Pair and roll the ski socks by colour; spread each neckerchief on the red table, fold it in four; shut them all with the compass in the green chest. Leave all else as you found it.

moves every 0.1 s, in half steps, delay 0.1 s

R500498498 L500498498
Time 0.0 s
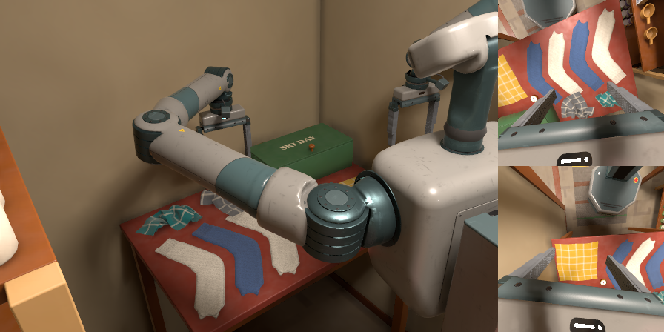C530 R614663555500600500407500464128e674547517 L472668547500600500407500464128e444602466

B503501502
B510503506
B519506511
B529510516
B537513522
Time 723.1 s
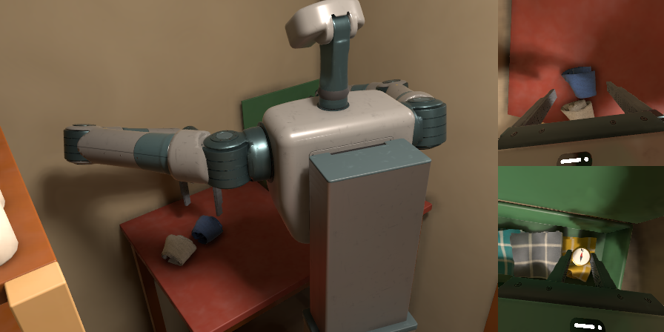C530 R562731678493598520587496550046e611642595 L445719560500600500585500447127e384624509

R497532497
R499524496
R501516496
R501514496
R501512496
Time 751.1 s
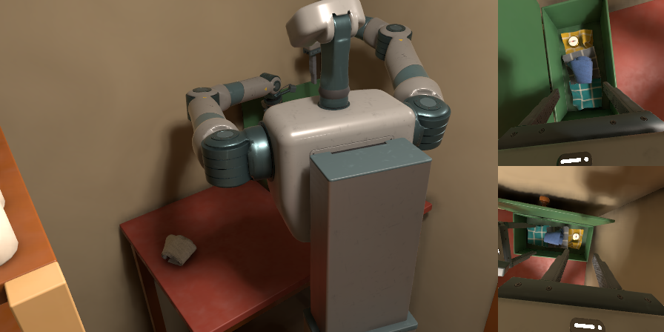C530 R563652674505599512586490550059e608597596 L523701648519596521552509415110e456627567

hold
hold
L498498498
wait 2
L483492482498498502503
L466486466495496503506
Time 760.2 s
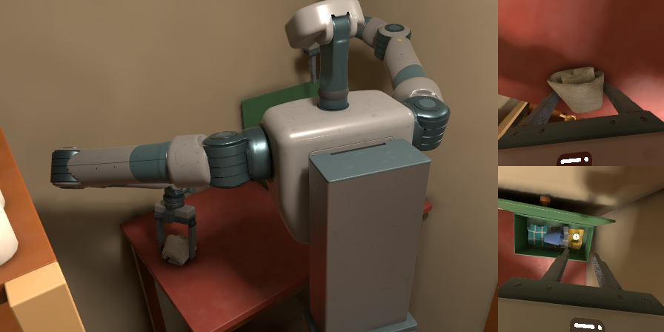C530 R562652674505599512586490550059e607597596 L422744534492598481591500459108e379634493

hold
L502498498500500500497
hold
L502498498500500500497
hold
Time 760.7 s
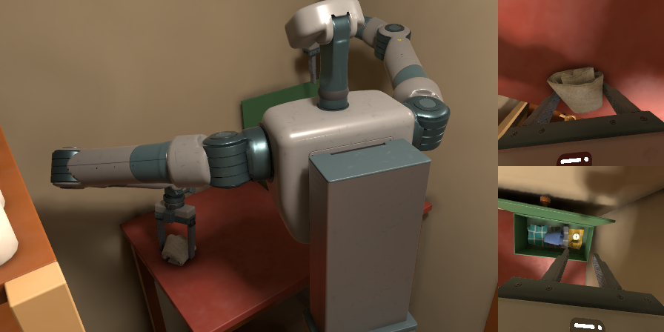C530 R562652674505599512586490550059e607597596 L422744534492598481591500459102e379634493

L500498498500500500497
hold
L500498498500500500497
hold
hold
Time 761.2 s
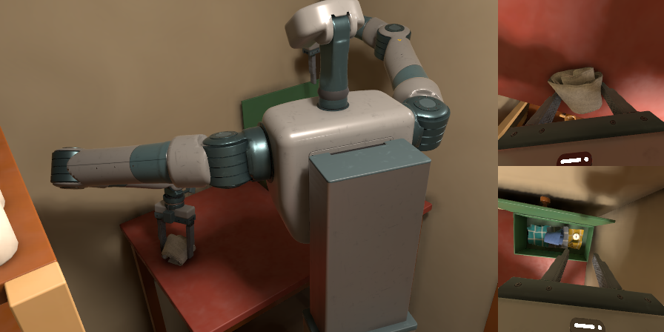C530 R562652674505599512586490550059e607597596 L422744534492598481591500459093e379634493

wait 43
L502498498502500500497
hold
L502498498500500500497
hold
L502498498500500502497
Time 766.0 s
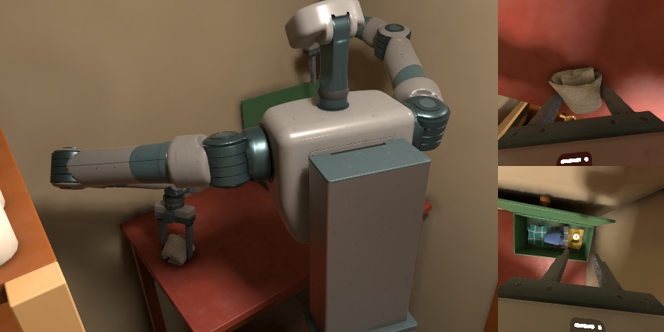C530 R562652674505599512586490550059e607597596 L422744534492598481591500459087e379634493

hold
L502498498500500500497
L500498498500500500500
hold
hold
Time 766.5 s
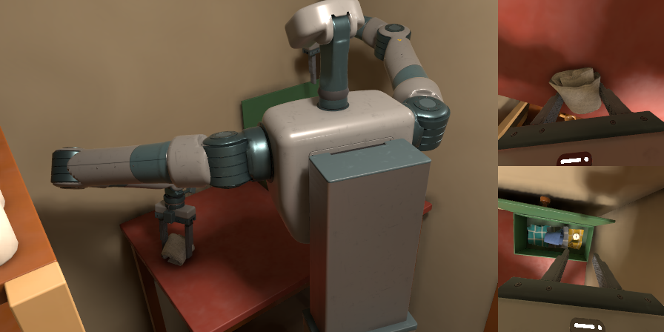C530 R562652674505599512586490550059e607597596 L422744534492598481591500459082e379634493

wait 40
L502498498500500500497
hold
L502498498500500500497
hold
L502498498500500500497
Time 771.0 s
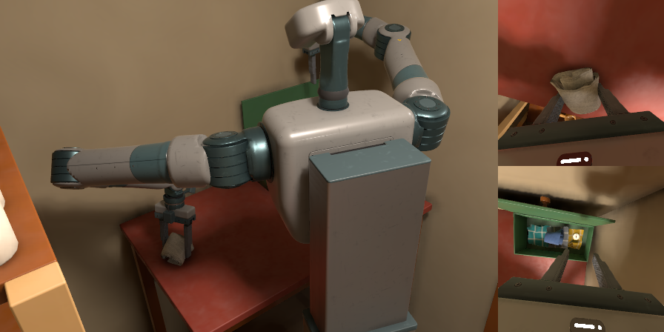C530 R562652674505599512586490550059e607597596 L422744534492598481591500459076e379634493

hold
L502498498500500500497
hold
hold
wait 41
L500498498500500500497
